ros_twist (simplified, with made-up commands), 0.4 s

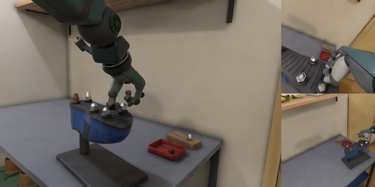R 432 270 196, -4 33 -94, 99 15 0, 14, tips 18 27 107, 18 68 108, 6 44 66. Base. Camera 209 -186 328, 51 84 -17, 86 -51 4

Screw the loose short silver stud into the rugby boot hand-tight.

twist: {linear: {x: 0.001, y: 0.000, z: 0.026}, angular: {x: -0.06, y: -0.01, z: 0.05}}
gripper: {position: 0.018}
thumb: {thumb_x: -0.001, thumb_y: -0.001, thumb_z: -0.002}
index: {index_x: -0.002, index_y: -0.002, index_z: -0.001}
middle: {middle_x: 0.000, middle_y: -0.001, middle_z: 0.012}
cmd_vel: {linear: {x: 0.000, y: 0.000}, angular: {z: 0.000}}
